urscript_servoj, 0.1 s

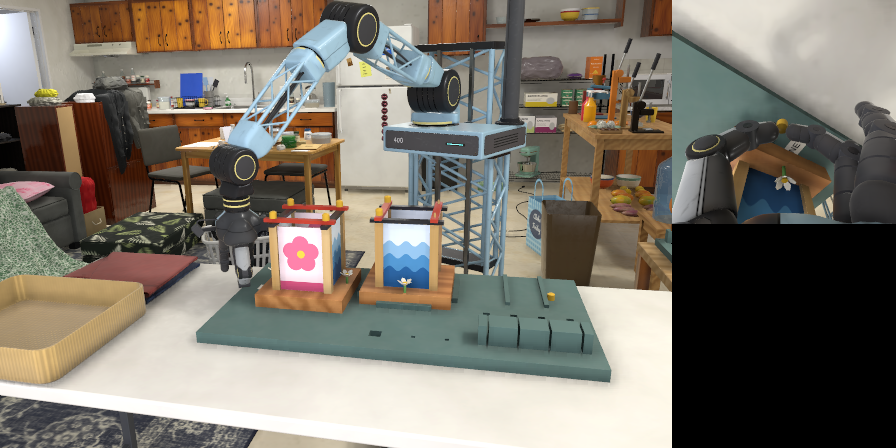R joints -7 64 -10 71 8 48 119, 878 -2 61, -3 -6 -100, -53 -84 6, 8, tips 0 -19 158, 30 100 173, 0 12 160, -30 100 173. Torso joints 608. Base. Camera 1642 988 542, -71 -64 -27, -66 75 -3
servoj([-0.1158, 1.1217, -0.1776, 1.2323, 0.1417, 0.8331, 2.0703])
rq_move(242)
set_thumb([0.000, -0.019, 0.158])
set_index([0.030, 0.100, 0.173])
set_middle([0.000, 0.012, 0.160])
set_ring([-0.030, 0.100, 0.173])
set_torso([0.608])
set_base([0.000, 0.000, 0.0000])

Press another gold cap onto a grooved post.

servoj([-0.1186, 1.0954, -0.1818, 1.2410, 0.1414, 0.8512, 2.0690])
rq_move(255)
set_thumb([0.000, -0.015, 0.157])
set_middle([0.000, 0.007, 0.158])
